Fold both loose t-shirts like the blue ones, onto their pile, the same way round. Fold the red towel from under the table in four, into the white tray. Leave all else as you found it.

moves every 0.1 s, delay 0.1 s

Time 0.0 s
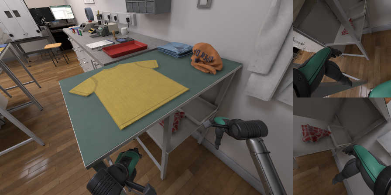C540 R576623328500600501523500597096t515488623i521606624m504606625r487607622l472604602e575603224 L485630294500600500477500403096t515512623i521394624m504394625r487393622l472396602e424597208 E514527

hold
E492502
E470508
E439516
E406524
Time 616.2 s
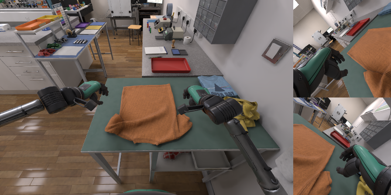C545 R549597342498593537494463593030t515524624i521569625m504569625r488570622l472572609e592598236 L452597349510594533472534410030t515476624i521431626m504430625r488430622l472428609e380552250 E500544

R467489499496483498500 L507494527495508503500
R467490499496483499500 L507494527495508503500
R466489498495482499500 L506493526495508502500
R466488497495482499500 L506493525495509502500
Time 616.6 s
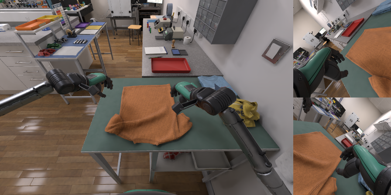C545 R532592341492596528466471589037t515521624i521573625m504573625r488574622l472576609e592596250 L455594361510597523459525412036t515479624i521428626m504428625r487427622l472425609e386556263 E500544

R467489498496483499500 L507494525496509503500
R467489498496483499500 L507493526496508503500
R466489498495482499500 L506493526495508502500
R465490498496483499500 L506494526496508502500
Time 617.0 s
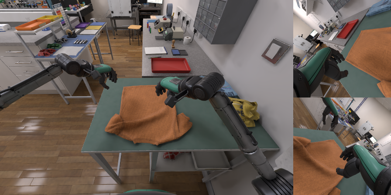C545 R517587340488597519442478579037t515521624i521573625m504573625r488574622l472576609e588593263 L458591372509599514447516417036t515479624i521428626m504428625r487427622l472425609e395557276 E500544

R462493494497484498500 L506496524497507502500
R458496489497485497500 L505497521498507502500
R456496487497485497500 L505498520498506502500
R455496488497486497500 L505498520499506502500
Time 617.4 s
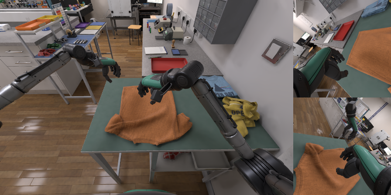C545 R500585336489599511425484564037t515521624i521573625m504573625r488574622l472576609e578590274 L460590382507599508438511422036t515479624i521428626m504428625r487427622l472425609e404556286 E500544

R455497488498486496500 L505499520499506502500
R456497488498485496500e481483526 L504498520499506502500
R456497488497485497500e489473531 L505498521498506502500
R457497488497486497500e488469531 L505498521498506502500
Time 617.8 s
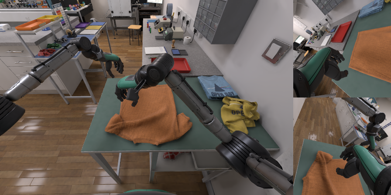C545 R483584331493600506413491548037t515521624i521573625m504573625r488574622l472576609e570585282 L462590390505600506431508428036t515479624i521428626m504428625r487427622l472425609e412554292 E500544

R456497488498486497500e477475523 L505498521499506502500
R459498489498487498500e470483514 L504498519499506502500
R474498492498492499500e479492507 L503499511
L501500503500501501500
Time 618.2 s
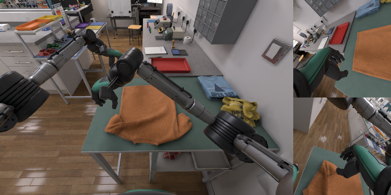C545 R465583326497600501405497530037t515521624i521573625m504573625r488574622l472576609e561575292 L464589398504600502425504434036t515479624i521428626m504428625r487427622l472425609e427548300 E500544

hold
hold
hold
hold
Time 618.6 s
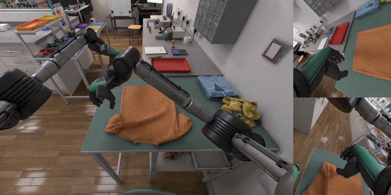C545 R464583325497600501404497529037t515521624i521573625m504573625r488574622l472576609e559574293 L464589398503600502425504434036t515479624i521428626m504428625r487427622l472425609e429547301 E500544

R500500501 L499500500
R500500501 L499500500
hold
R500500500
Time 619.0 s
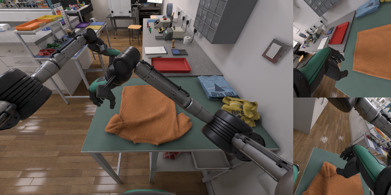C545 R464583326497600501404497529037t515521624i521573625m504573625r488574622l472576609e559574293 L464589398503600502425504434036t515479624i521428626m504428625r487427622l472425609e429547301 E500544

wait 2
R500502500 L500502500
R500508500e500509500 L500509500e503514501
R500517500e499518501 L500517500e504528501
R500524500e500525501 L500525500e503535501
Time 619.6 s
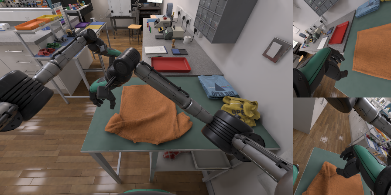C546 R464584325497600501404497529037t515521624i521573625m504573625r488574622l472576609e559575292 L464590398503600502425504434036t515479624i521428626m504428625r487427622l472425609e430550301 E500544

R500525501e500525501 L500526501e502533501
R500522501e500523502 L500522501e501529502
R500518500e500521504 L500517500500500500500e500527502
R500516499e499521504 L500517499e500528502
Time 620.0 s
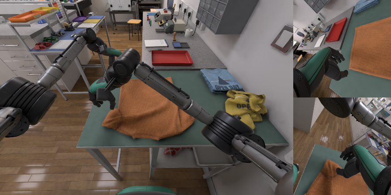C547 R464585323497600501404497529037t515521624i521573625m504573625r488574622l472576609e559574290 L464591396503600502425504434036t515479624i521428626m504428625r487427622l472425609e430552299 E500544

R500517499e499522504 L500518499e500529502
R500518499e500522504 L501518500e500529502
R500515500e499521505 L500514500e500528502
R500507500e498515506 Le500522502
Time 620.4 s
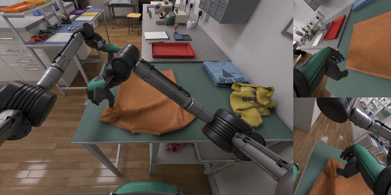C548 R464584320497600501404497529037t515521624i521573625m504573625r488574622l472576609e559574289 L464590393503600502425504434036t515479624i521428626m504428625r487427622l472425609e430555297 E500544

R500500499 L500499499
hold
hold
hold
